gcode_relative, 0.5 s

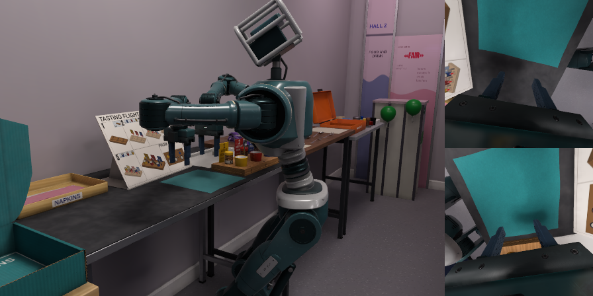R 301 -111 947, 0 0 -100, 94 -34 0, 60. L 365 64 947, 0 0 -100, -93 36 0, 59. Base. Camera -97 1368 1263, 22 -96 -19, -97 -23 0

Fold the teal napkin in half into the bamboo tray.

M100 (base) -17.0 -41.9 0.1
